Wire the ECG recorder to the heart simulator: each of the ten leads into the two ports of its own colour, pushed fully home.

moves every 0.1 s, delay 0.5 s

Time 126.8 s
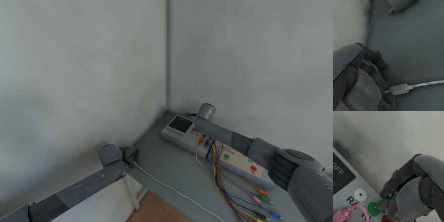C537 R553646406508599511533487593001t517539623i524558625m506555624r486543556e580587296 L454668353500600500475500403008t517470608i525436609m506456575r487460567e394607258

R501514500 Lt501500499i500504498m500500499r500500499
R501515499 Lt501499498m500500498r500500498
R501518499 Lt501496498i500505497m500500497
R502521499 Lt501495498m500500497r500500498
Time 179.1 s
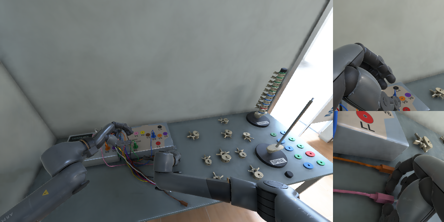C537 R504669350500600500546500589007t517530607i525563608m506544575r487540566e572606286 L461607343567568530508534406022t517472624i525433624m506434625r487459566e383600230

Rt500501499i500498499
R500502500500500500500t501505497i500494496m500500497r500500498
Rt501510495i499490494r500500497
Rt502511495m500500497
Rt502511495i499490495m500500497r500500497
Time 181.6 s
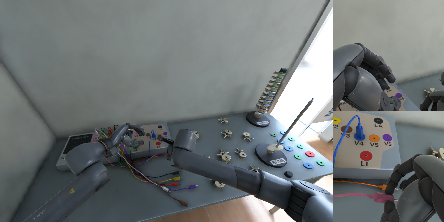C537 R501647352460590484519526595000t516534607i525557608m506545564r487542557e590600281 L474613347567567530508534406022t517472624i525433624m506434625r487459566e394612238

R491481503498496507500 L506506502
R493488502499498503500
hold
hold
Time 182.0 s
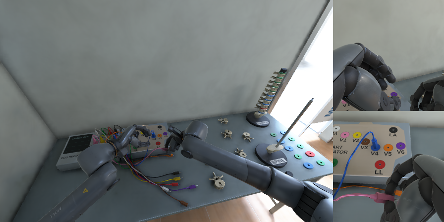C537 R498639353443577472500535594000t516534607i525557608m506545564r487542557e593598281 L480616348567567530508534406022t517472624i525433624m506434625r487459566e400617240

hold
L505505500502501501500
L510510501505502501500
L513513503507502501500
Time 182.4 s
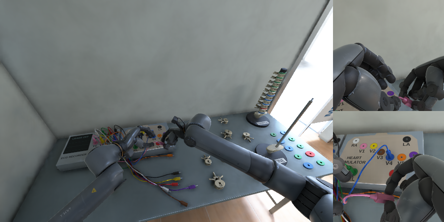C537 R494632354437571467493537593000t516534607i525557608m506545564r487542557e592597283 L482618349567567530508534406022t517472624i525433624m506434625r487459566e401618241

L513514504506502501500
L514515504
L513513504t500497500i500502500m500503500
L510510503501500500500t500495500i500504500m500505500
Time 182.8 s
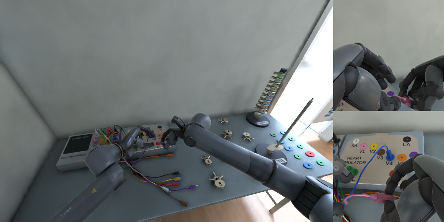C537 R494633354437571467493537593000t516534607i525557608m506545564r487542557e592597283 L484620349567567531506537407022t517472624i525433624m506434625r487459566e403619240

L506506502i500504500m500505500
Lt500496500i500504500m500505500
Lt500496500i500504500m500505500
Lt500496500i500505500
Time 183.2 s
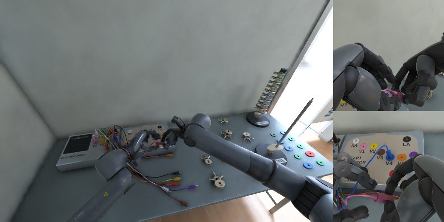C537 R494633354437571467493537593000t516534607i525557608m506545564r487542557e592597283 L490626351567566534504542409021t517472624i525434624m506435625r487459566e409623240

Lt500500499i500501500m500501500
Lt501491497i500505498m500506497r500500499
Lt502482494i499509497m500510496r500500497
Lt503476491i499512496m500513494
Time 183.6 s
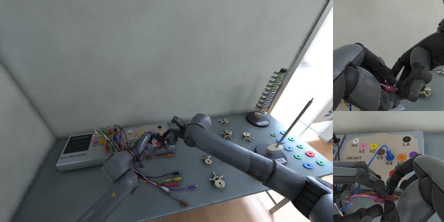C537 R494633354437571467493537593000t516534607i525557608m506545564r487542557e592597283 L491628352567566534504543410011t517467624i525438625m506440625r487459566e411624240

Rt503508496i499492496r500501500 Lt503476490m500512494r500500497
R500499499t501503499i500497499r500501500 L499499499t502478491r500500497
R499499499t500499500i500501500r500499500 L498498499i499512496
Rt500499500r500499500 Lt503478490i499512495m500512494r500500497
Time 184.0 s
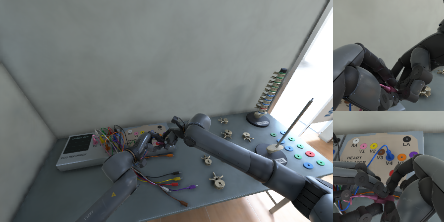C537 R494633354437571467493537593000t516534607i525557608m506545564r487542557e592597283 L491628352567566534504543410004t517463623i525441624m506443624r487459565e411624240

Rt500498500i500502500
R501500500t500498500 Lt503477490i499512495r500499497
R503499501t500495501i500505500m500500502r500500502 L500499500
R507497503t501495500i501506499m500499505r500499505
